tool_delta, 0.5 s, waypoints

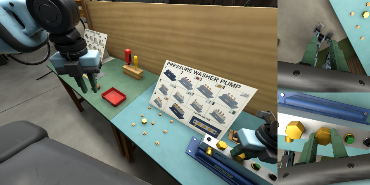R 357 408 120, 0 100 0, 97 0 -25, 26. L -166 231 268, 0 100 0, 100 0 9, 24. Base. Camera 545, 0 68 73, 100 0 0

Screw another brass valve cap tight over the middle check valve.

R501500501500500622487 L500500500 B500500500
